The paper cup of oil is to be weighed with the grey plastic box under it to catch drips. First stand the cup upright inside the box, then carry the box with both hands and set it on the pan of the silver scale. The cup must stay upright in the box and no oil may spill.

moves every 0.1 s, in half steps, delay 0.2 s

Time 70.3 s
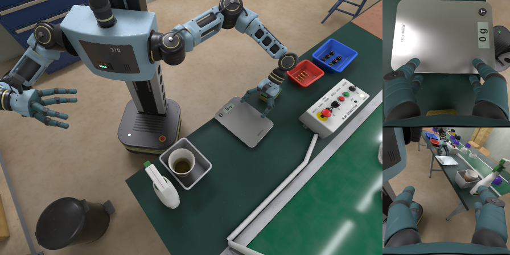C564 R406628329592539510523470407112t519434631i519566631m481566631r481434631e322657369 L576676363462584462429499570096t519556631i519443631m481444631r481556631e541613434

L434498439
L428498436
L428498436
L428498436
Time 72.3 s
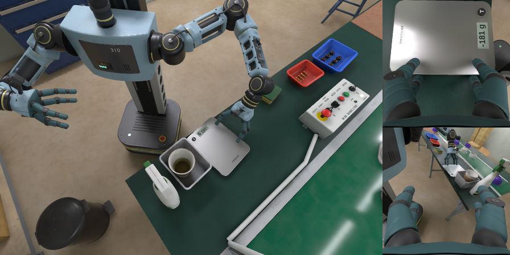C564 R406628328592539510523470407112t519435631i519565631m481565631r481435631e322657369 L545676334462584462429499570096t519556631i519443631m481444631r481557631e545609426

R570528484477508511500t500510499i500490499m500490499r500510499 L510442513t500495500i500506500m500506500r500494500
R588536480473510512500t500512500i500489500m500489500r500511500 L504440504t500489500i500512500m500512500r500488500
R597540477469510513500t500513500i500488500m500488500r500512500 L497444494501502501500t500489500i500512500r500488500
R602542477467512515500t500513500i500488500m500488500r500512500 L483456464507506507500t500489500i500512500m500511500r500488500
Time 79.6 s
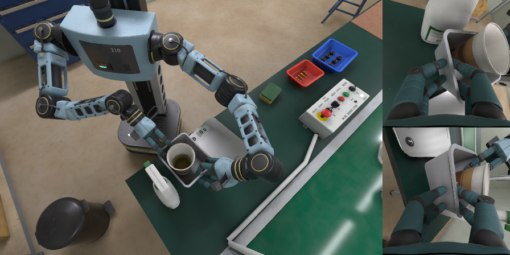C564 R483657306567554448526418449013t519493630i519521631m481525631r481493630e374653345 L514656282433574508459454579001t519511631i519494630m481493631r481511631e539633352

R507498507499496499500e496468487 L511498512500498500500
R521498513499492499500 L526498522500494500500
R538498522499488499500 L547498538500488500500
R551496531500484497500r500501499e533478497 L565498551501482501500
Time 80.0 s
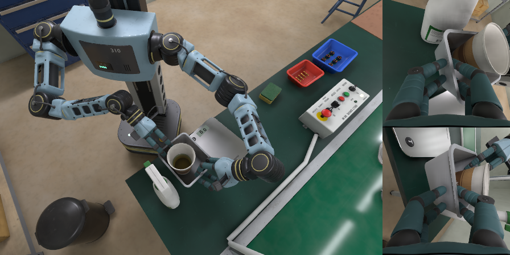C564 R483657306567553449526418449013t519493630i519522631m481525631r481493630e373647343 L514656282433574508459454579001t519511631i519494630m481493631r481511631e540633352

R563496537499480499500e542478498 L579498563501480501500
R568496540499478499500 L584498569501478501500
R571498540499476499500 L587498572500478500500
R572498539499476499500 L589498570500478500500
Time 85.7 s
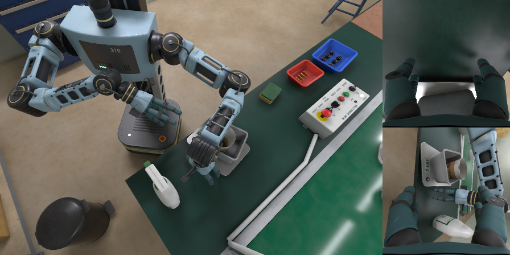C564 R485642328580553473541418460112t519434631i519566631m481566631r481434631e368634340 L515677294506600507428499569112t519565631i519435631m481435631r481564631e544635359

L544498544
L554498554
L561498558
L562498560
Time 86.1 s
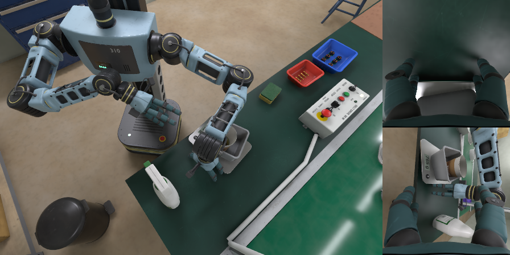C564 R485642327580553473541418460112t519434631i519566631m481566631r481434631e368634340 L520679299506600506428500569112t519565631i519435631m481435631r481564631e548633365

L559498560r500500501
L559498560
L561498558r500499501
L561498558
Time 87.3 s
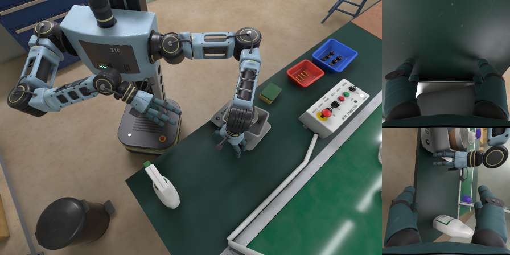C564 R485642328580553473541418460112t519434631i519566631m481566631r481434631e368634340 L544679321506600507428500569112t519565631i519435631m481435631r481565631e554618393

hold
hold
hold
L490494490m500499500
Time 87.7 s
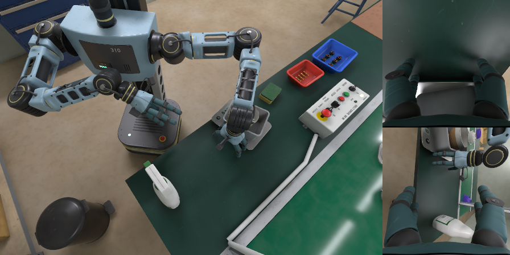C564 R485642328580553473541418460112t519434631i519566631m481566631r481434631e368634340 L544678322506600507428499569112t519565631i519435631m481436631r481564631e554618393

L479488478r500500499
L468468469r500501499
L463444464
L461418462
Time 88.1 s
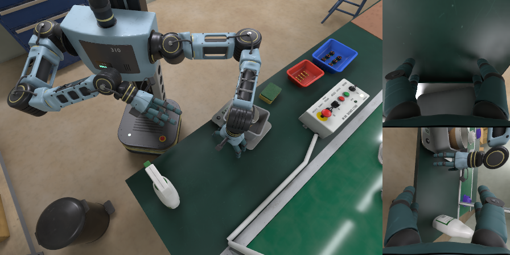C564 R485642328580553473541418460112t519434631i519566631m481566631r481434631e368634340 L543678320506600507428499569112t519565631i519435631m481435631r481564632e554619392

L463402464
L466398467
L468402472t500501500i500499500m500499500r500502500
Re504500499 L475422477e485504446
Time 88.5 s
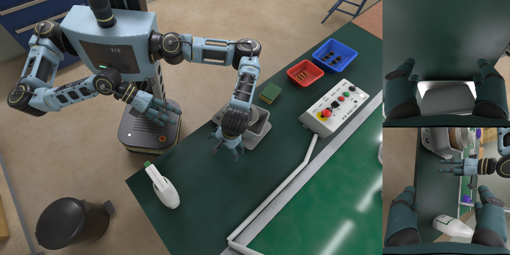C564 R485642328580553473541418460112t519434631i519566631m481566631r481434631e368634340 L538669314506600507428500569112t519565631i519435631m481435631r481564631e554623383

Re504500499 L482442484e490488463
L489466491e492484483
hold
hold
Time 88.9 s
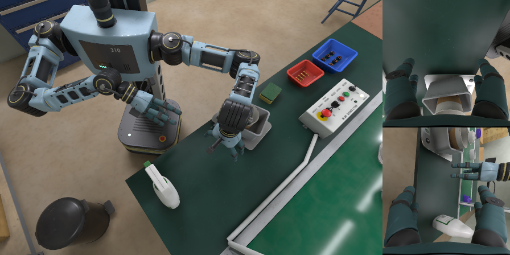C564 R485642328580553473541418460112t519434631i519566631m481566631r481434631e368634340 L533653309506600507428499569112t519566631i519434631m481434631r481566631e552624374

hold
hold
hold
hold
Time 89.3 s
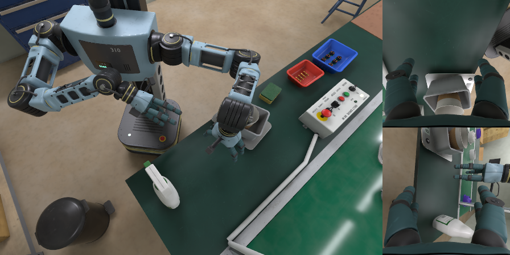C564 R485642328580553473541418460112t519434631i519566631m481566631r481434631e368634340 L532651309506600507428500569112t519566631i519434631m481434631r481567631e551623373

hold
hold
hold
hold
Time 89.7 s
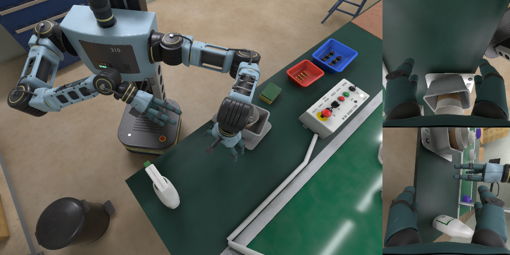C564 R485642328580553473541418460112t519434631i519566631m481566631r481434631e368634340 L532651309506600507428500569112t519566631i519434631m481434631r481567631e551623373

hold
hold
hold
hold
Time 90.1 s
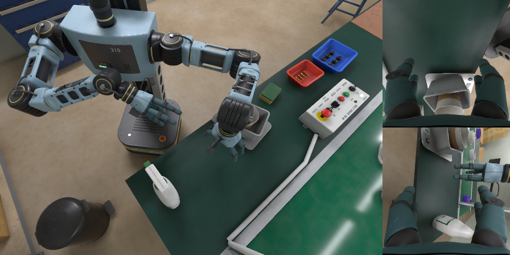C564 R485642328580553473541418460112t519434631i519566631m481566631r481434631e368634340 L532651309506600507428500569112t519566631i519434631m481434631r481567631e551623373

done
